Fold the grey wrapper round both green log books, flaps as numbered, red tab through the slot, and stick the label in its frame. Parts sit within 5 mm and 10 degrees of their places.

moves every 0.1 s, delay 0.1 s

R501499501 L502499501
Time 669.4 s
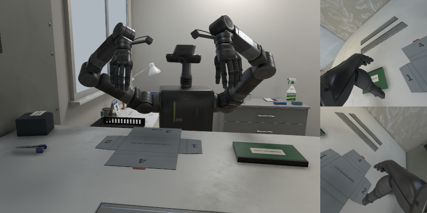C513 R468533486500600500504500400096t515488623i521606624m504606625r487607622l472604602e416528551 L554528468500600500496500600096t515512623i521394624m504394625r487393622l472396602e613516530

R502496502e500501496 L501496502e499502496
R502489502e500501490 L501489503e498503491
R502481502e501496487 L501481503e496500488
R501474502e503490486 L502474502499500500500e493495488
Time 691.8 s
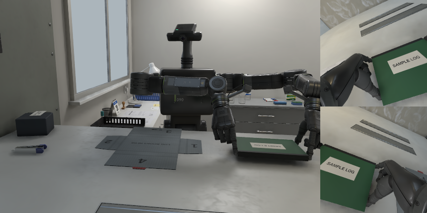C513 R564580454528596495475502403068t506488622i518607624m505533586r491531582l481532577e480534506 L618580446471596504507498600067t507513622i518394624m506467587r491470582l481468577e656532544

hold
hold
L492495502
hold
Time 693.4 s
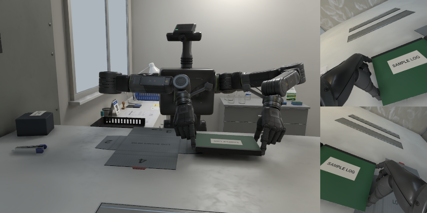C513 R529580463528596495476502403067t505488622i517607623m505533586r491531582l481532577e448533513 L582580455471596503506498600067t506513622i517394624m506467587r491470582l481468577e650526539

R452496514e455501527 L440496517
R452497515 L440497517500500501500
R453496515500499499500 L441496517
R452496515 L441496517
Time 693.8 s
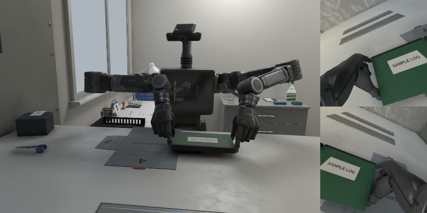C513 R509580468528596495477502403067t505488622i517607623m505533586r491531582l481532577e429534523 L562580460471596503505499600067t506513622i517394624m506467587r491470582l481468577e642522532

R453496514 L441496518500500501500e464491479
R453497515 L441496518e461490480
R453497515 L442496518e458491481
R454497514 L443497517500500502500e457494482
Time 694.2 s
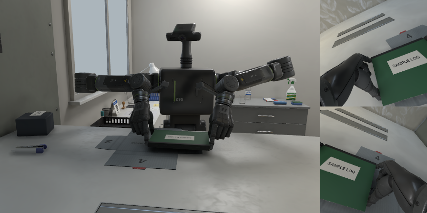C513 R489580473529596495477502403067t505488622i517607623m505533586r491531582l481532577e414537538 L542580465471596503505498600067t506513622i517394624m506467587r491470582l481468577e629519524

R457496513 L446496517500499502500
R460496512499499500500 L449496516
R467498511 L456498514
R474499509 L463499512
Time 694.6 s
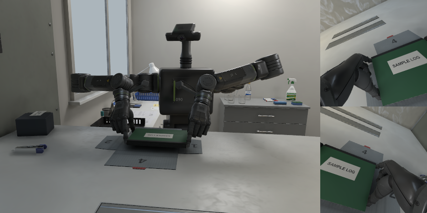C513 R470580477528596495478502403067t505488622i517607623m505533586r491531582l481532577e404539555 L524580470471596503504498600067t506513622i517394624m506467587r491470582l481468577e615517518

R487500506 L475500509
R498500503 L486500506
R505500502
R507498501
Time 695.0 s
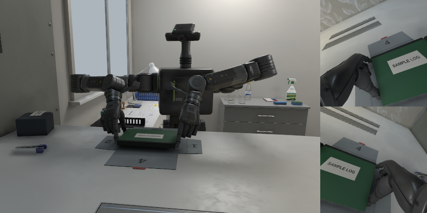C513 R464581479528596495478502402067t505488622i517607623m505533586r491531582l481532577e401540563 L517581472471596503504499600067t506513622i517394624m506467587r491470582l481468577e608518516

hold
hold
hold
R507499501499499499500 L496499504500500501500
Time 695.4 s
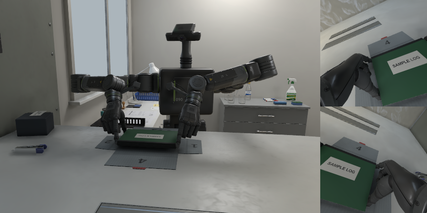C513 R464581479528596495478502402067t505488622i517607623m505533586r491531582l481532577e401540563 L517581472471596503504499600067t506513622i517394624m506467587r491470582l481468577e608518516

R508501501 L497501505e495498500
R508505501 L497505505
R508507501500499499500 L497506505500500501500
R508506501 L496506505
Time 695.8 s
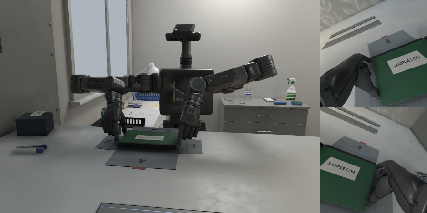C513 R464583479529596496478502402067t505488622i517607623m505533586r491531582l481532577e401541563 L517583472471596502503499600067t506513622i517394624m506467587r491470582l481468577e607518516

R507504501 L496503504
hold
L495499504
L495499504500500501500
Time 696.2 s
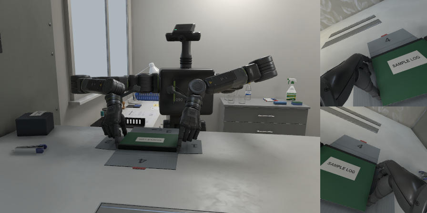C513 R464585479529596496479502402068t505488622i517608623m505533586r491531582l481532577e401541563 L518585472471596502503499600067t506513622i517394624m506467587r491470582l481468577e607519516

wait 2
R504499501t506500501i502500500l501500500 L497499503t506500501i502500500l501500500
R502499502t500501500i499500500l500499500 L500499503t501500500i500499500l500501500
R497499502t500499500i501500500m500501500r500501500l500501500 L505499502t500501500m500499501r500499500l500499500
R493497503i501500500m500502501r500502501l500501501 L509497502m500498501r500498501l499499501
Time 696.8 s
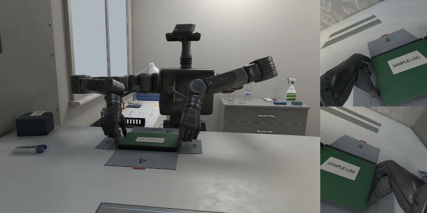C513 R464585479529595496479502402067t505488622i516608623m505533586r491531582l480532577e401542563 L518585472471596502503499600067t506513622i517394624m506467587r491470582l481468577e608519516

R491490503l499502501 L511490501m500498501l499498501
R492482502m500503504r499503505l499503504 L509482500t500501500m500497504r499497505l499498503
R495480502t505500501i501501500m499522525r497521525l496520523 L506480500t504500501i502500500m499478524r497478526l497482523e505488505
R497483501t507500501i502501500m499537533r497537533l496533529 L505483500t506499501i503500500m499468529r497462533l496468530
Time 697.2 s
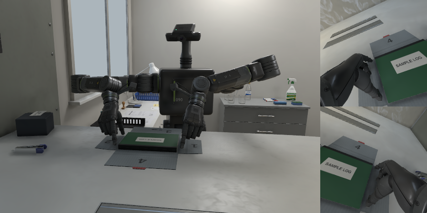C513 R461581480530595496479502402069t505487622i518605624m505537590r491534587l479535581e400541566 L521581472470596502503499600070t507514621i517394624m506464591r491466587l479465580e611518517

R499490501t507500501i503501500m499542527r497542527l494539524 L503490501t506499501m499461524r498456527l495461526
Rt505500501m500536513r499534514l495538509 Lt505498501i502500500m499466513r499459513l495462509
Rm500529505r500526505l498527499 Lm500469507r500470505l498469498
Rm500524502r500527501l500519495 Lm500474503r500478501l500481495
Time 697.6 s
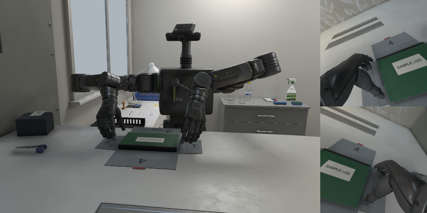C513 R460578480530595496479502402094t514487623i521606624m504586625r487582621l472585610e400540566 L522578472470596502503499600092t514513623i521394624m504417623r488413622l473417611e612515518

Rt501500500l500514494 Lm500484501l499484493
Rm500508500r500512499 Lm500490500r500491499l499489495
Rl499508496
R503499501 L502499501
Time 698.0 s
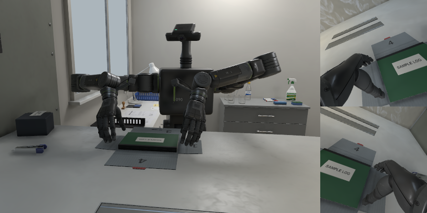C513 R460578480530595496479502402096t515488623i521606624m504606626r487605621l472602604e400541566 L522578472470596502503499600096t515512623i521394624m504395625r488395622l473399604e612515518

R504499501r500501500
hold
L502499502
hold
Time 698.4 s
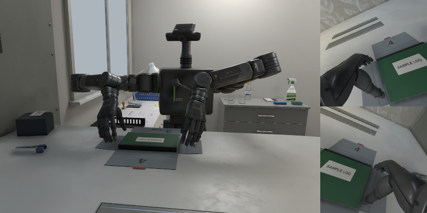C513 R461578480530595496479502402096t515488623i521606624m504606626r487607621l472604602e400540566 L522578472470596502503499600096t515512623i521394624m504394625r488394622l472397603e612515518

hold
L501499501
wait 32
Lt505497501i500498499
Lt533478502i502488495m500492499r500497499
Lt556447490i503479489m500475494r498487495l497496498
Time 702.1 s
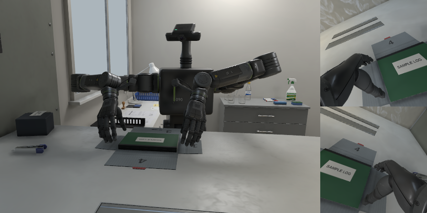C513 R461578480530595496479502402096t515488623i521606624m504606626r487607621l472604602e400540566 L522578472470596502503499600096t519510624i521393623m504393625r488393621l472397603e612515518

Lt552421469i505469477m500462484r497475488l493489492
Lt515413454m500466480r496473484l490484486
Lt483434461m500484488r497477483l491485485
Lm500492492r498487488
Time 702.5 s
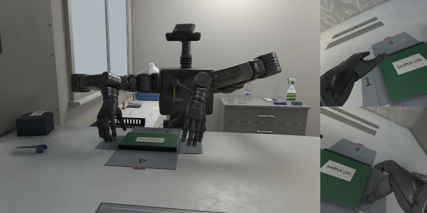C513 R461578480530595496479502402096t515488623i521606624m504606626r487607621l472604602e400540566 L522578472470596502503499600046t577418587i526363604m504352607r484365607l465385595e612515518

Lt488491496i499500500m500498498l497495494
Lt496506505i494520515m500519513r499505505l499498497
Lt495520512i491553525m499568520r502550522l501519512
Lt486533511i493576518m501598488r506592502l510560510
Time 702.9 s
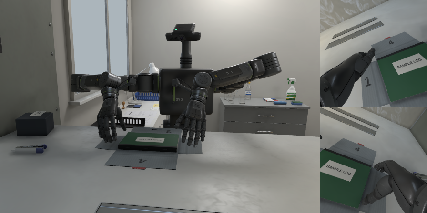C513 R461578480530595496479502402096t515488623i521606624m504606626r487607621l472604602e400540566 L522578472470596502503499600018t557402580i522376615m504363615r482361604l461381590e612515518

Lt474542502i498564504m502578458r507588462l515577481
Lt471538494m502536457r504548451l512554459
Lt480523494i501512497m501508480r502512470l508519463
Lt491510497m501502493l503502484
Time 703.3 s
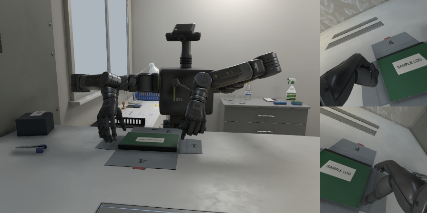C513 R461578480530595496479502402096t515488623i521606624m504606626r487607621l472604602e400540566 L522578472470596502503499600000t529449585i517449625m506456581r490460575l476461570e612515518

Lt496502497i500502500m500500495r500500494l501500495
Rm500499500 Lt498503498i500502499m500500496l501500498
Ri499500500m500483499r500491501l500498501
Ri496500500m500454486r500467497l502480507 Li500501500r500500499
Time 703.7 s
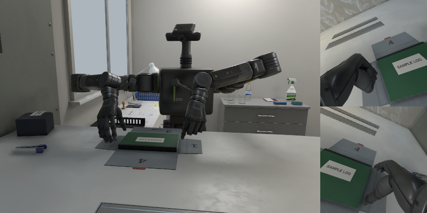C513 R461578480530595496479502402096t515488623i521606624m504605626r487607621l472604602e400540566 L522578472470596502503499600000t522456581i517453624m506456575r490460567l478462560e612515518

Ri495500500m501444461r502440474l506449498 Lt499500500
Rm502461454r503447449l507439471 Li500498501
Rm502485466r504472454l505461452
Rr502494476l503487465
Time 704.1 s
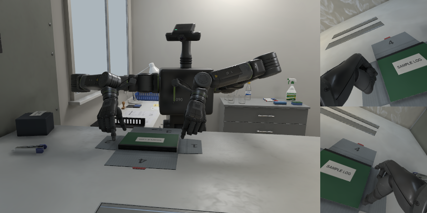C513 R461578480530595496479502402072t515488623i516604624m506545583r490541583l478542588e400540566 L522578472470596502503499600000t521456580i518453624m506457574r490460567l478462560e612515518

Rm500499495r500499494l500501484
Rr500501495l500501495
hold
hold
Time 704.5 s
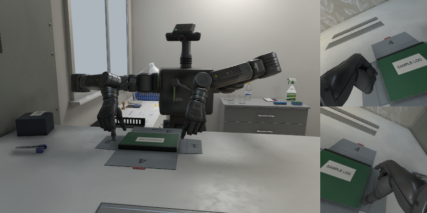C513 R461578480530595496479502402071t515488623i516604624m506544574r490540568l478539561e400540566 L522578472470596502503499600000t521456580i518452625m506457574r490460567l478462560e612515518

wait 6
Rt500503501i500499500
R501498499500500501500t500511501i500494501 L500498505499503500500
R502497496500499502500t500515501i499490501 L499497510499508499500
R504495488500498504500t499513498i499491500 L496495519498517498500
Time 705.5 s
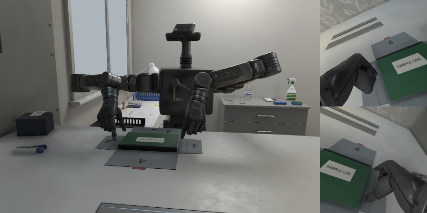C513 R461578479529596496479502402060t515495624i516596627m506544574r490541566l479539560e400540565 L522578473471596503506499600000t521456580i518452625m506457574r490460567l478462560e612515518

R507494479500498505500t500511492e509492476 L494493526498525497500
R508492470500497507500t500506493i500499497 L493493532497530497500
R509492465501497508500t500503495i500495490 L492492534497532496500e508496504
R510493464501497509500t500502497i500495492 L491493535497532496500e505497503
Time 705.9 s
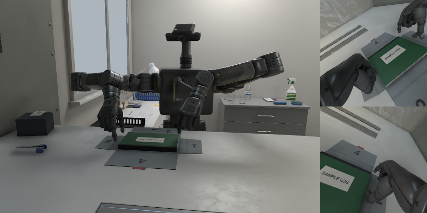C513 R462576470522597497483501402043t515509617i515589625m506544574r490541566l479539560e403538557 L519576483477597508538501593000t521456580i518452625m506457574r490460567l478462560e616515520

R511495463501497508500t500511495i501492502m500500499r500500499l500500498 L490493535498532496500e501498501
R511498464501497508500t500501497i500502501m501500500r500499500l500500499 L489495534498530496500
R512500465502498507500t500501499i500498498m501500500 L487495533498529497500
R514505467502498506500t500507500i501488494m500500498r500500498l500500499 L482499537498531497500
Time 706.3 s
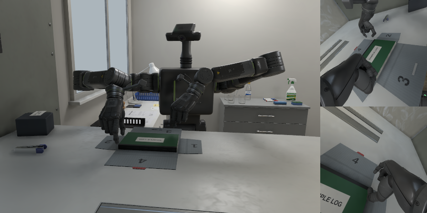C513 R466575456512599500487502401035t515514614i515583622m507544574r490540566l478539559e411535542 L515574496487598513572501570000t521456580i518452625m506457574r490460567l478462560e617514520

R515508466503499505500t501518498i502478494m500500497r500500497l501500497 L476501541498534496500
R516511467503499505500t501517496i502482495m500500497r500500497 L470505543498534495500
R516512468503500505500t500490501i499512500m500500502r500500502l500500502 L465508544499533495500
R515513470503500504500t500491498i500508494r500500502e532500473 L461511545500533496500e451515488
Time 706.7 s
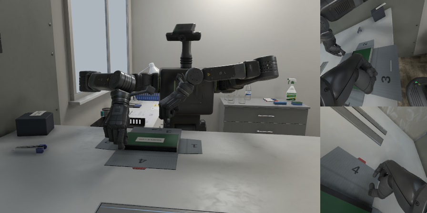C513 R471579443505600505488506401009t516529611i517563615m507544571r490540563l479539556e422534529 L505575511498599514594497533000t521456580i518452625m506457574r490460567l478462560e610518516

R513512474502500503500t500491495i499509492l500500502 L460512544500532496500
R509511484501500502500t499493498i499507497r500500501l500500501 L463513541499529496500
R505510494t499492503i499510504 L468513536499525497500
R502508500i499507505 L480514524499516499500
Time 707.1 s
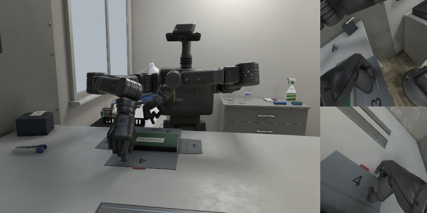C513 R475584434501600509488509401031t515515610i515578610m507544574r490540566l479539559e433535520 L491580527510599512599491493000t521456580i518452625m506457574r490460567l478462560e590524513

R501507502 L491514512500508500500
R502504501 L500511503500502500500
R502502501 L502507500
hold
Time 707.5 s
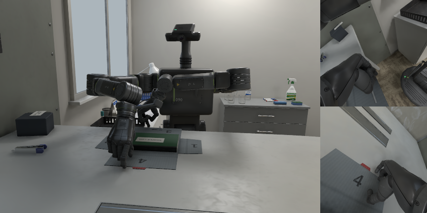C513 R475587434501600508488508401038t515511613i515583614m507544574r490540566l478539560e434536520 L487585531512599511598490481000t521456580i518452625m506457574r490460567l478462560e582529512

hold
hold
R501500503 L501499500
R501500505i500500501 L501498498
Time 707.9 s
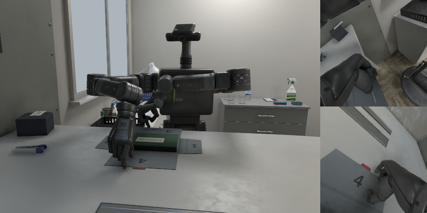C513 R475587434501600508488508401038t515511613i515583614m507544574r490540566l478539560e433536520 L487586531512599511598490482000t521456580i518452625m506457574r490460567l478462560e582530512

R502500507 L501498496
R502500508 L501498495i499500500
R502500508 L501497496
R501499507 L501496496
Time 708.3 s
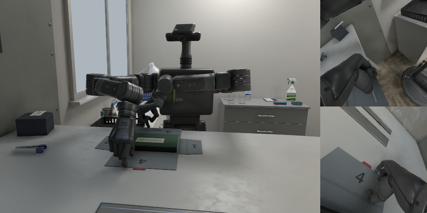C513 R476586435501600507488507401039t515511613i515585615m507544574r490540566l478539560e432536521 L487585529512599511598490482000t521456580i517452625m506457574r490460567l478462560e582530512

R501497506i501496500 L501495496
R501494504i501494500 L501493497
R501490503i501491499 L501488497
R502486504i501489499 L501483496e500489502
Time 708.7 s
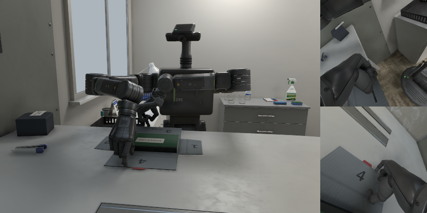C513 R476585436501600508488508401041t515511613i515589615m507544574r490540566l478539560e432536521 L487584529512599511598490481000t521456580i517453624m506457574r490460567l478462560e582530512

R502482505i501488498 L501478494
R502479507i501487498 L501476492
R502478509i501486498 L500476489i499499500
R503478511i501485498e497488504 L500477486
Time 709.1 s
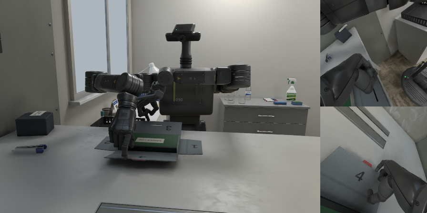C513 R476578437501600507488507401040t515511613i515588615m507544574r490540566l478539560e431534522 L486576527512599511598491481000t521456580i517453624m506457574r490460567l478462560e582526513

R503480514i501485498 L500478483
R503482515i501484498 L500481482i499497501
R502486511i501484498 L501484488
R502489505i501483498 L501487496
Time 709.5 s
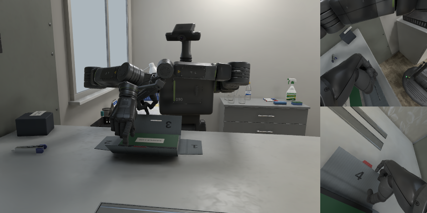C513 R476570441501600507488507401039t515511613i515586614m507544574r490540566l478539560e430530523 L486568522512599511598491481000t521456580i517454624m506457574r490460567l478462560e581524513

R501492498 L502489506i499497501
R500494494i501492499 L502492511i499497501
R500495495i500504501 L503494511
Ri499510502 Li500501500
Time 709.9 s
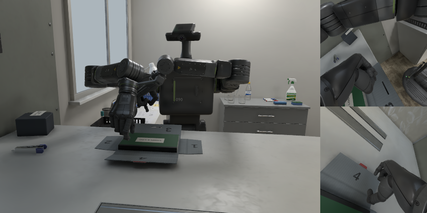C513 R476568439501600508488508401032t515511613i516571612m507544574r490540566l478539560e431528523 L486564524512599511598490482000t521456580i517450625m506457574r490460567l478462560e581522514

Ri499510501
hold
Ri500503500 Li500501500
R501499500t501507494i501496494 L502499499500498500500
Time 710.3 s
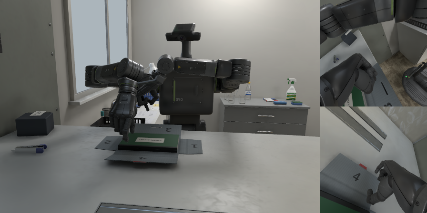C513 R476568439501600508488508401037t515511613i515582614m507544574r490540566l478539560e432528523 L486564524512599511598490482000t521456580i517452625m506457574r490460567l478462560e581521514

Rt502512493i502490494 L503498494500496501500
R504499497t502511495i502489496 L507497483500491502500e512497500
R507500494t501507498i501492499 L512495469501484504500e521498499
R510501489501500500500t500504498i500496498m500500499r500500499l501500499 L516494458501478505500e528496500
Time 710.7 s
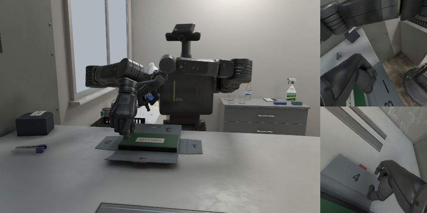C513 R477568438501600508488508401020t517522607i517571608m507544574r490540566l478539560e432528522 L487564520509599512599492490000t521456580i517453624m506457574r490460567l478462560e583521514

R513502484502500500500t500497500i500499500m500500501r499500500l501500500 L518494452501474506500e529497500
R515503481t500499500m500500501 L519499453501473507500e528498501
R516503479502499500500i500498500 L518505457500473508500e528498502
R515505482502499500500t501509497i502490496m500500497r500501498l500501498 L518514462499473508500
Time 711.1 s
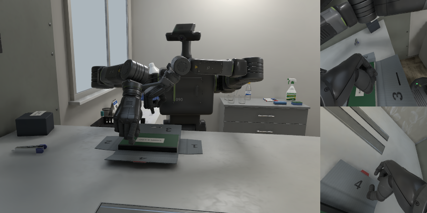C513 R481569431501599510488510401019t517523606i517569608m507544575r490540566l479539560e439528518 L493563502496599515597500524000t521456580i517453624m506457574r490460567l478462560e594520514

R512507486502500500500t500501500i500500499m499500500r500501500l500501500 L517520467499473508500
R508511492502500500500t500500501i499503501r500500501l500500501 L517525469499473507500
R505512497m500500501l500499501 L517526471498474507500
R502510501501500500500 L514521476498478507500
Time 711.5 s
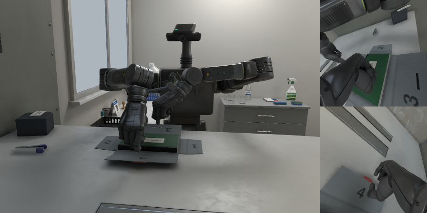C513 R485573426501599514489514402016t517525606i517568607m506544574r490540566l479539560e449530513 L499571488482598510582509556000t521456580i517453624m506457574r490460567l478462560e604519515

R501506502 L510514485499485505500
L505507493500492503500e502501500
R501500502500500500500 L502502498e499499500
R501499502
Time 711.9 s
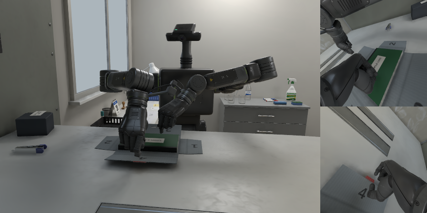C513 R485576426502599515488515402016t517525607i517569608m506544574r490540566l478539560e449532512 L502577482475597505570515570000t521456580i517453624m506457574r490460567l478462560e607519516

hold
hold
R501502501 L501501501
R501508501 L501504501
R501515501 L501508500
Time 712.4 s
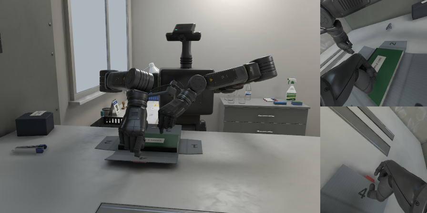C513 R485576426502599515489515402016t517525607i517569608m506544574r490540566l478539560e449532512 L502577482475597504570515570000t521456580i517453624m506457574r490460567l478462560e607519516

R501519502 L500511499500499500500
R501517505e496507501 L500510499
R502512508e494504502 L500508499
R502505510e494500502 L501506500
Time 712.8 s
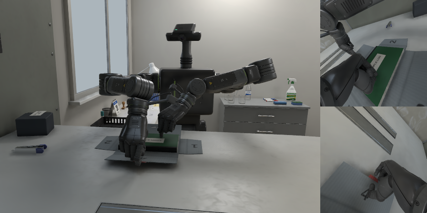C513 R486583427502599515489515402016t517525607i517569608m506544574r490540566l478539560e448535512 L502580481475597504569515571000t521456580i517454624m506457574r490460567l478462560e606521515

R502501509 L502507500
R502501506
Ri501495499 L502507501500500499500
Ri501493499
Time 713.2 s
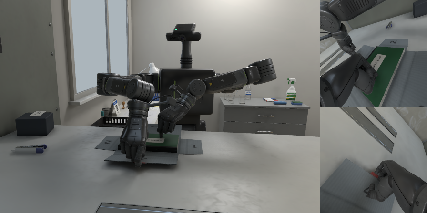C513 R486584429502599514488514402019t517525607i516574608m506544574r490540566l478539560e446535513 L502580481474597504569515570000t521456580i518456623m506457574r490460567l478462560e606521515

Ri501492499
Li499496502
Rt500503500i500498499 Li499495502
R501501503500499500500i500500499 Li499493503
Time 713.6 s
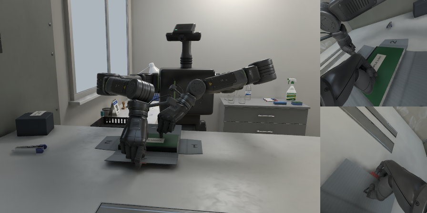C513 R486584429502599514488515402018t517525607i516572609m506544574r490540566l478539560e446535513 L502581481475597504569516570000t521456580i518457623m506457574r490460567l478462560e606521515

R501502502499499500500 Li498491503
R501502500498500500500 Li498490503
R501502499498500500500t500501500i500499500 Li499492503
R501502499498500501500 Li499492503
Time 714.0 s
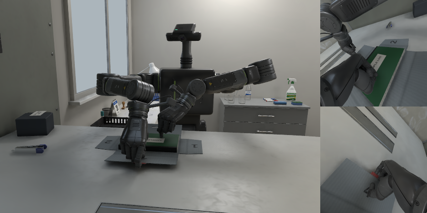C513 R486585429502599513489513402017t517528607i516574608m506544574r490540566l478539560e445535514 L502580481475597504569516570000t521456580i518456623m506457574r490460567l478462560e606521515

R500502499497500501500 Li498491503
R500502498 Li498489503
R500501498497500500500t500501500
R501501498497500500500t500497499i500499499 Li498491503
